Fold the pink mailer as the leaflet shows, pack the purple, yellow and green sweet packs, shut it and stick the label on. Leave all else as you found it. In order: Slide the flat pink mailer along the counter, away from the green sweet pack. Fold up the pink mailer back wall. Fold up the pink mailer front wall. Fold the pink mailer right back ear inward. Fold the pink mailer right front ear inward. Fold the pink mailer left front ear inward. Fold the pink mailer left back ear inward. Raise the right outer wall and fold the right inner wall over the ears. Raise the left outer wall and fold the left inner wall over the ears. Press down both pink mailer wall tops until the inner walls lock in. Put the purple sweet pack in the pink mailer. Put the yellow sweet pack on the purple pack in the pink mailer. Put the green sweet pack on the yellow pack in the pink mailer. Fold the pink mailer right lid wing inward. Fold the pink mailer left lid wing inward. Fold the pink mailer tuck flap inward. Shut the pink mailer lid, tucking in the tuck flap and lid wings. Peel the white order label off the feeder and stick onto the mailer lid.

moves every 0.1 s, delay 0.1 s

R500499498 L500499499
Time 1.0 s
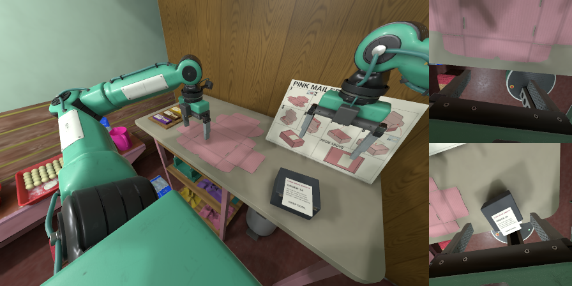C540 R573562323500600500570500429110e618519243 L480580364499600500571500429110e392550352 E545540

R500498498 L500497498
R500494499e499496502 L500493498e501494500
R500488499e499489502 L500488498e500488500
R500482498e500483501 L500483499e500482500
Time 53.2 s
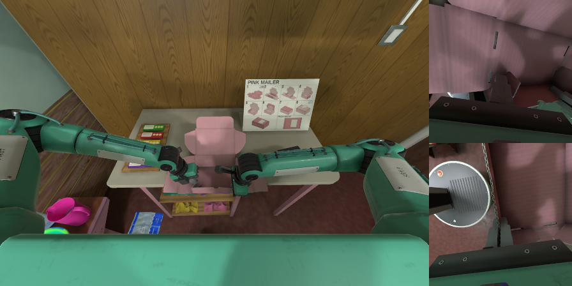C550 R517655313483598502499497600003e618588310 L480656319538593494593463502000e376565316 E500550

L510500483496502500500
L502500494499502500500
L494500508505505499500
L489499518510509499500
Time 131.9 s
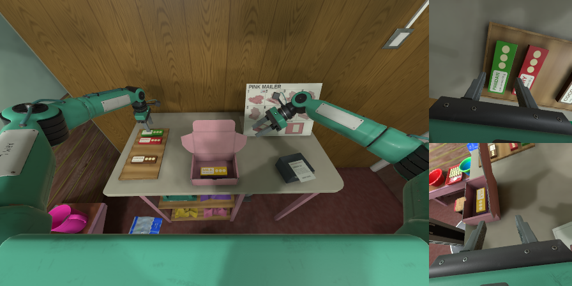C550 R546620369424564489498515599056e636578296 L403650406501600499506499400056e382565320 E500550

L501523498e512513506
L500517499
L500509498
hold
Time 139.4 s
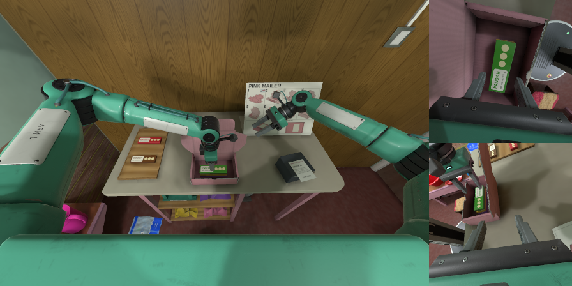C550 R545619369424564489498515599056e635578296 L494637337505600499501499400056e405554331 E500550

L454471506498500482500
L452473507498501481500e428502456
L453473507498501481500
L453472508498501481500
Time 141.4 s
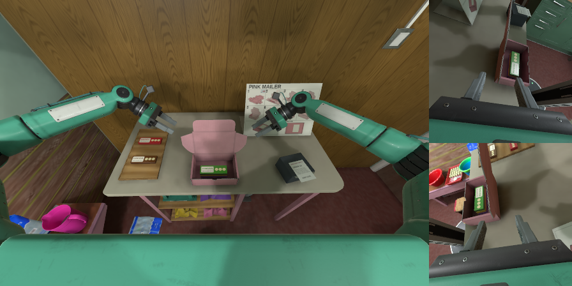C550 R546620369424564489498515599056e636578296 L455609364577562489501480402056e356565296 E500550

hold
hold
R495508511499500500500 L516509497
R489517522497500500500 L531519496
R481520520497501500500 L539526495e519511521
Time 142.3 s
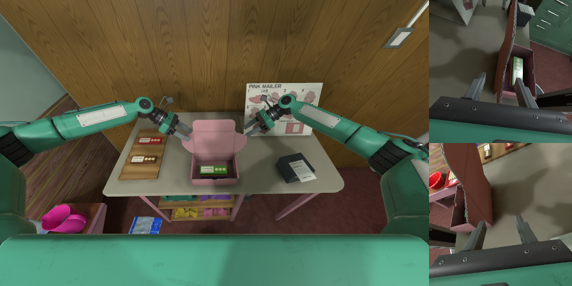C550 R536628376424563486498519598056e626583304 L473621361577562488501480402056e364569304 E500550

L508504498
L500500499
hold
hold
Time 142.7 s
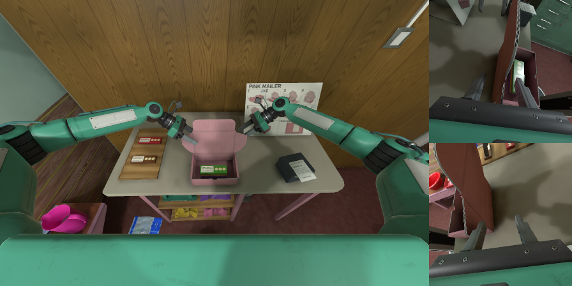C550 R531629375424563487499519598056e625584306 L479624361577562488501480402056e367572307 E500550

hold
hold
L499498499
hold
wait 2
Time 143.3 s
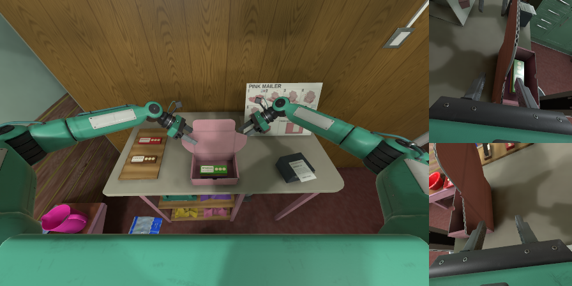C550 R531629375424563487499519598056e625584306 L478624361577563488501480402056e367571307 E500550

L500499499500500500460
L500499499500500500460
L500499499501500500460
L500499499501500500478
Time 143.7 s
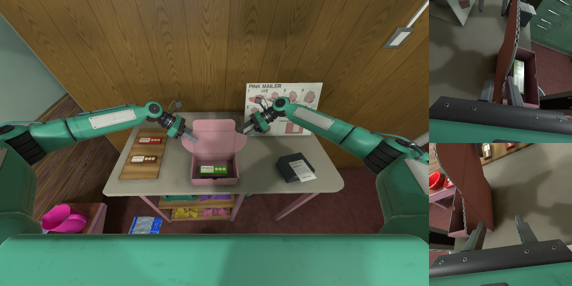C550 R531629375424563487499519598056e625584306 L478624361577563488501480402011e367571307 E500550

hold
hold
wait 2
R503501492
R509506480e512499489
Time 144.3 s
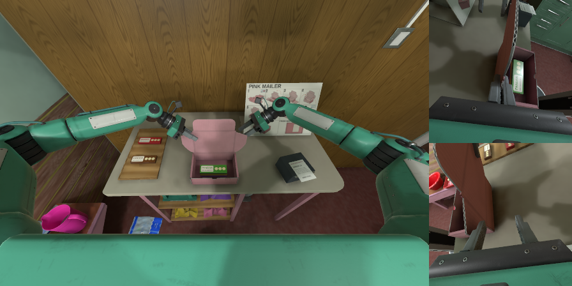C550 R531629375424563487499519598056e625584306 L478624361577562488500480402002e367571307 E500550

R507506471
R495501468
R480497471 L500500500500499500500
R470496477
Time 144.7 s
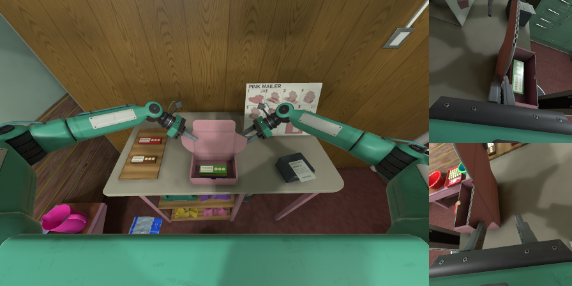C550 R531631364423563487499519598056e631584300 L478624361577563487499480402003e367572307 E500550

R465498487
R465500498e481502518 L500500500
R473500503
R486499503500500499500
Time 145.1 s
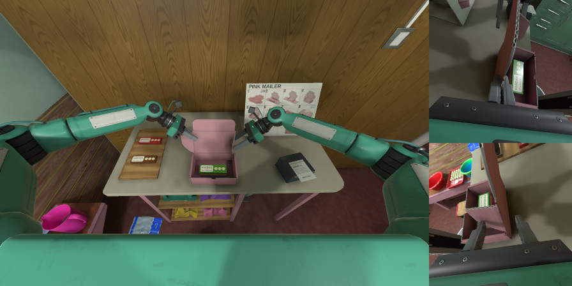C550 R520631360424563487498519598056e628585303 L478624361577563488501480402003e367572307 E500550

hold
hold
hold
hold
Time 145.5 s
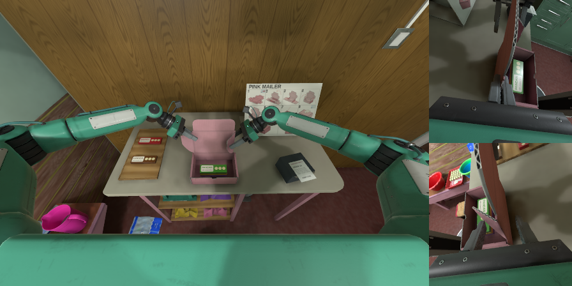C550 R517631361424564486498519598056e625585305 L478624361577562488501480402002e367572307 E500550

R495494500500500501460
R491491501500500501460
R493492501500500500460
R497496500500501500479
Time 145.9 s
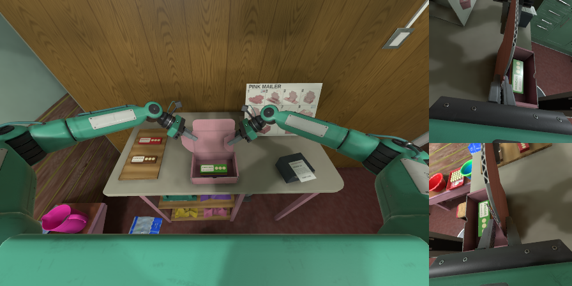C550 R514629361424563486498519598016e624584306 L478624361577562488501480402002e367572307 E500550

hold
hold
R500498499500500500500
hold
hold
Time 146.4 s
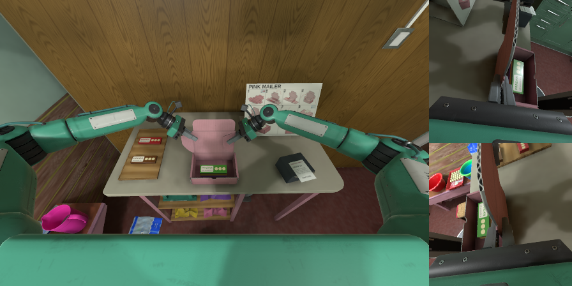C550 R514629361424564486498519598007e624584306 L478624361577562488501480402002e367572307 E500550

hold
L501500499501500501540
L501500499501500501540
L501500499500500500540
L500499499500500500526
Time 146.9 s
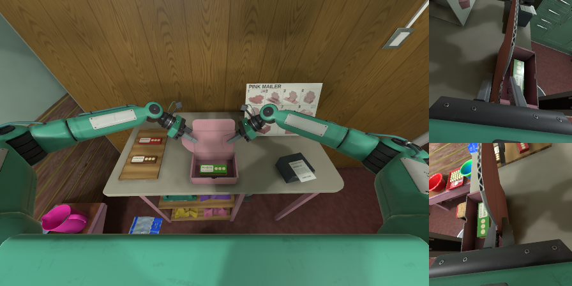C550 R514629362424564486498519598007e624584306 L478625361577563488501480402040e367572307 E500550

hold
hold
L489497498
L469493498
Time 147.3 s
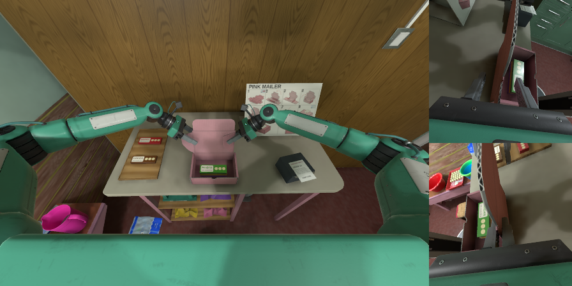C550 R514629361424564486498519598007e624584306 L478625361577562488500480402056e367572307 E500550

L453490499e478495478
L447489499e477492476
L453492504
R500499499 L462496513
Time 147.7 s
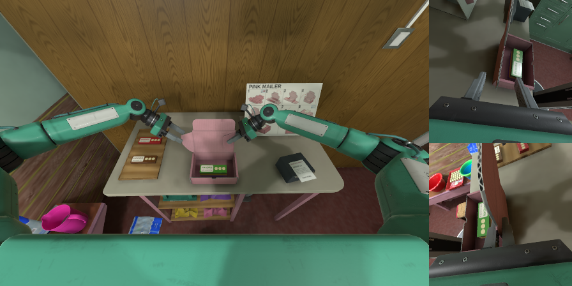C550 R514628362424564486499519598007e624584307 L460621361577562488501481402056e359569299 E500550

L476503525
L489508536
L507512531e524508526
L525514513e521505522
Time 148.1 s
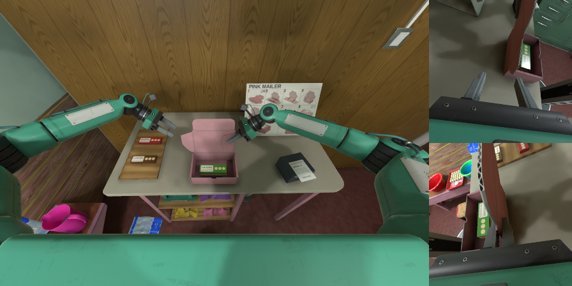C550 R514628362424564486498519598007e624584307 L451622373577562488500480402056e360571299 E500550

L532515494
L526516483
L516513475
L510507468
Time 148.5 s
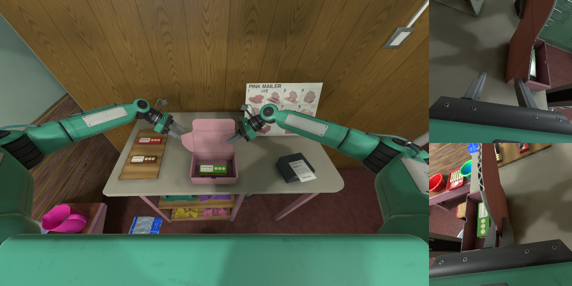C550 R514628361424564486499519598007e624584306 L461629371577562488500480402056e365574304 E500550

L515501467
L527498470e500497501
L537497481
L540499495
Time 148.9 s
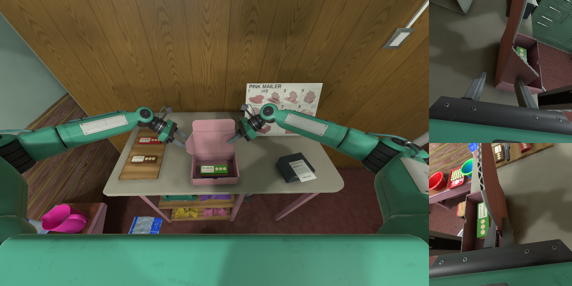C550 R515628361424564485497519598007e624584307 L469630359577562488501480402055e362574301 E500550

L532500503
L517499503
hold
hold
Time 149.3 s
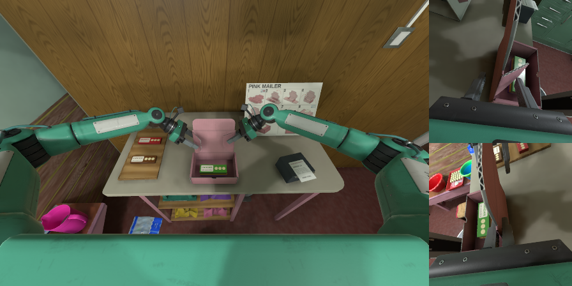C550 R514628362424563486499519598007e624584306 L479630359577563488500480402056e367574307 E500550

hold
L505495504501500500460
L509491507501501500460
L508492506500501500460
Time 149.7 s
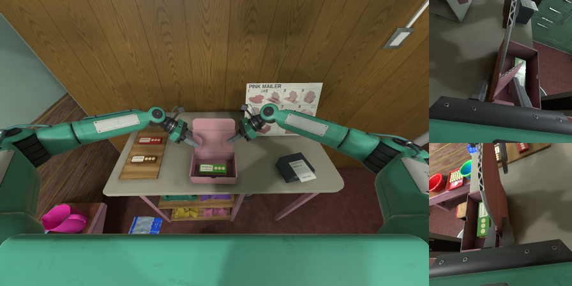C550 R514628362424564487499519598007e624584306 L481628361577563488500481402021e369574308 E500550

L503496501500500500479
L500498499
hold
hold
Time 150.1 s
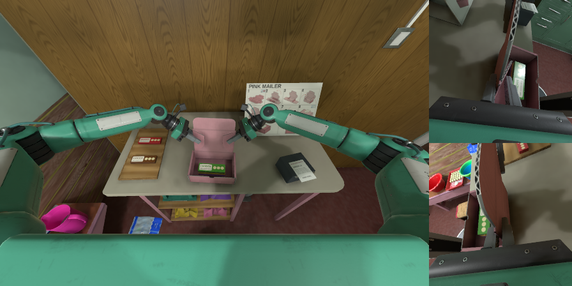C550 R514628362424564487499519598007e624584306 L482627361577563487500481402016e370574309 E500550

hold
hold
hold
R504501498500501500537
